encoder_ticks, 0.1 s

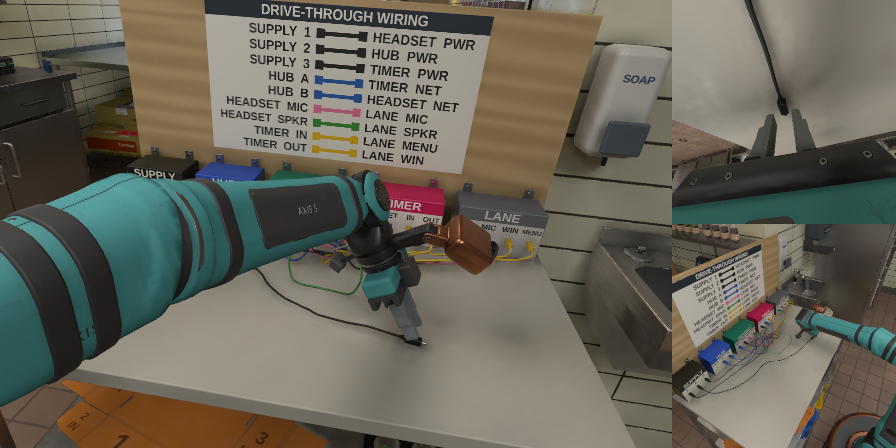R joints 36 0 106 -31 71 90, 491 -442 35, -21 -45 -87, 90 -43 0, 23. Base. Camera -28 -227 490, 88 -14 -46, -12 -99 6
2452,2047,3250,1692,2859,3067,23,0,0,2048

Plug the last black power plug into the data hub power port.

2453,2055,3264,1688,2850,3092,23,0,0,2048
